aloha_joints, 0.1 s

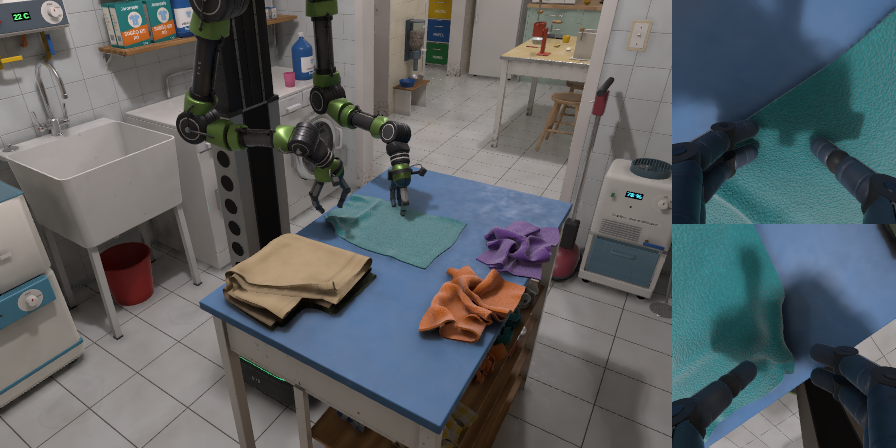R joints -14 -27 121 28 -65 134, 322 -112 932, -1 0 -100, -57 -82 1, 45, tips 0 -32 146, 12 30 146, -12 30 146. L joints -16 -5 95 22 -55 144, 463 76 880, 0 0 -100, 71 -71 0, 44, tips 0 32 146, 12 -30 147, -12 -29 147. Torso joints 780. Base. Camera 1110 -1167 1638, -51 70 -51, 82 57 -3
[-0.279, -0.092, 1.649, 0.389, -0.959, 2.508, 0.35, 0.000, 0.032, 0.146, 0.012, -0.030, 0.147, -0.012, -0.029, 0.147, -0.252, -0.465, 2.104, 0.482, -1.133, 2.333, 0.35, 0.000, -0.032, 0.146, 0.012, 0.030, 0.146, -0.012, 0.030, 0.146, 0.780, 0.000, 0.000, 0.000]

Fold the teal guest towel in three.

[-0.189, -0.113, 1.659, 0.446, -0.987, 2.402, 0.35, 0.000, 0.031, 0.146, 0.012, -0.030, 0.147, -0.012, -0.030, 0.147, -0.253, -0.464, 2.103, 0.481, -1.133, 2.334, 0.35, 0.000, -0.031, 0.145, 0.012, 0.030, 0.146, -0.012, 0.030, 0.146, 0.780, 0.000, 0.000, 0.000]
